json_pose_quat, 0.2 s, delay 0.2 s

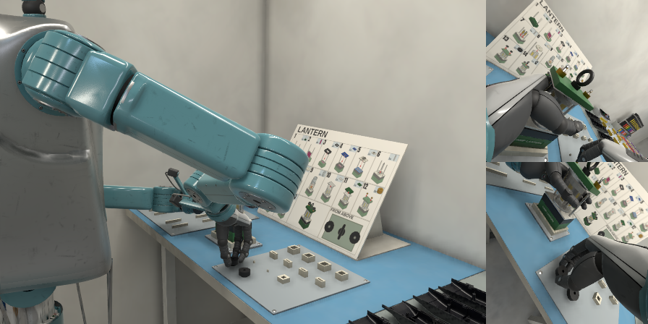R 420 -63 23, 0 0 -100, 94 34 0, 18, tips 15 28 124, 24 62 125, 6 60 125. L 502 45 106, 9 -100 0, -100 -9 0, 55, tips 15 -12 124, 24 -81 125, 6 -83 126. Base. Camera -91 -911 455, 52 83 -21, 85 -53 1
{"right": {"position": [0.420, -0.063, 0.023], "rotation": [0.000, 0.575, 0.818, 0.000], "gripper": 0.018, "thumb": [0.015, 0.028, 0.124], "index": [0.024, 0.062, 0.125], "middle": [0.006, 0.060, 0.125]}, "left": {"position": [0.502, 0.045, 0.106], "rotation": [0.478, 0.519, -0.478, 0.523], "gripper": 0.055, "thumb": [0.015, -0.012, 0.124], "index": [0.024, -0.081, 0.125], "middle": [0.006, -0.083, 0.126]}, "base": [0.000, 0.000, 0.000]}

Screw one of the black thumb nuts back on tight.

{"right": {"position": [0.431, -0.050, 0.091], "rotation": [0.001, 0.567, 0.824, 0.001], "gripper": 0.003, "thumb": [0.016, 0.040, 0.121], "index": [0.023, 0.055, 0.123], "middle": [0.006, 0.055, 0.123]}, "left": {"gripper": 0.041, "thumb": [0.015, -0.018, 0.124], "index": [0.024, -0.074, 0.125], "middle": [0.006, -0.075, 0.125]}}
